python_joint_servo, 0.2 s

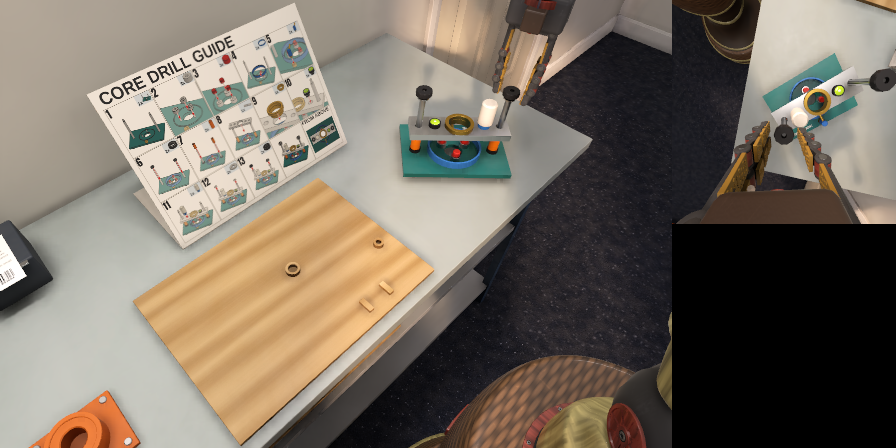R joints 45 18 23 77 0 61 -152, 482 -452 179, 0 -1 -100, 96 29 0, 43. Torso joints 131. Camera 170 294 700, 46 -42 -78, -69 -72 -1
arm.servo_j([0.787, 0.314, 0.404, 1.340, -0.002, 1.073, -2.650])
arm.gripper.move(0.043)
torso.move(0.131)

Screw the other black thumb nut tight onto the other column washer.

arm.servo_j([0.787, 0.315, 0.404, 1.339, -0.002, 1.074, -2.648])
arm.gripper.move(0.003)
